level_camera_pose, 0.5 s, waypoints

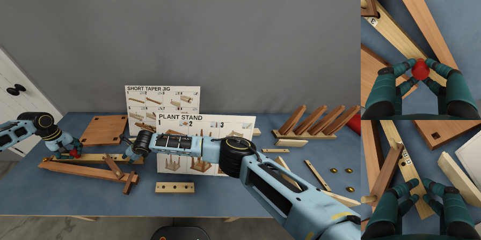R -242 555 313, -52 82 24, 42 0 91, 5, tips 19 -11 131, 19 10 131, -19 11 131, -19 -12 131. L -519 539 311, -1 100 0, -68 0 -73, 16, tips 19 15 130, 19 -17 131, -19 -9 129, -19 7 131. Base. Head 0 45. Camera 617, 0 71 71, 100 0 0
R440639328448582524542500591005t500500500i500500500m500500500r500500500 L370635328499600500432500427016t500500500i500500500m500500500r500500500 B500500500 E500500

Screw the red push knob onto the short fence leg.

R440640328448582524543500590005m500499500r500497501 L371635328500600500409500542001t500494498i500516494m500509496r500487493 E499500
